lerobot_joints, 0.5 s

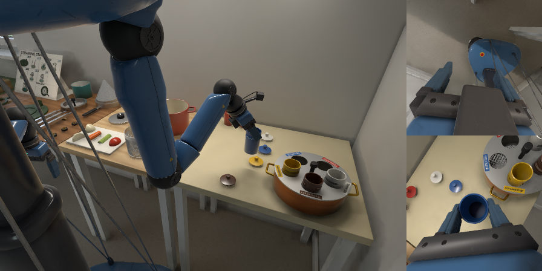R joints 37 0 127 -18 -96 -154, 376 -525 175, 20 -53 -82, -94 -35 -1, 57. L joints 12 -32 138 0 -106 -12, 231 248 63, 0 0 -100, 0 -100 0, 94. Torso joints 677. Base. Camera -376 -369 627, 85 4 -53, 5 -100 1
{"right_j1.pos": 37.3, "right_j2.pos": 0.1, "right_j3.pos": 126.6, "right_j4.pos": -17.6, "right_j5.pos": -95.8, "right_j6.pos": -154.2, "right_grip.pos": 61, "left_j1.pos": 11.9, "left_j2.pos": -32.0, "left_j3.pos": 138.1, "left_j4.pos": -0.1, "left_j5.pos": -106.2, "left_j6.pos": -12.0, "left_grip.pos": 100, "t1.pos": 676.8, "forward.pos": 0.0, "left.pos": 0.0, "turn_left.pos": 0.0}

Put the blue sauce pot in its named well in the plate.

{"right_j1.pos": 50.9, "right_j2.pos": 11.6, "right_j3.pos": 115.0, "right_j4.pos": -14.9, "right_j5.pos": -94.2, "right_j6.pos": -158.8, "right_grip.pos": 50, "left_j1.pos": 11.9, "left_j2.pos": -32.0, "left_j3.pos": 138.1, "left_j4.pos": -0.1, "left_j5.pos": -106.1, "left_j6.pos": -12.0, "left_grip.pos": 100, "t1.pos": 676.9, "forward.pos": 0.0, "left.pos": -0.1, "turn_left.pos": 0.0}
